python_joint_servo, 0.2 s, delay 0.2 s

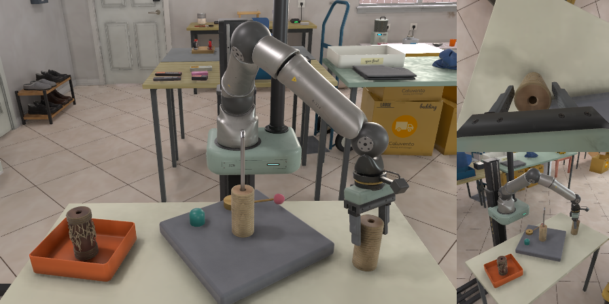R joints 0 49 42 90 -44 47 30, 581 289 89, 15 8 -98, 47 -88 0, 75. Torso joints 431. Base. Camera 1335 -32 641, -91 0 -41, 1 100 -2
arm.servo_j([-0.008, 0.861, 0.734, 1.572, -0.769, 0.818, 0.531])
arm.gripper.move(0.075)
torso.move(0.431)
base.move(0.000, 0.000, 0.000)

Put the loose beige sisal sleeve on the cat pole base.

arm.servo_j([-0.007, 0.859, 0.735, 1.572, -0.768, 0.820, 0.531])
arm.gripper.move(0.046)
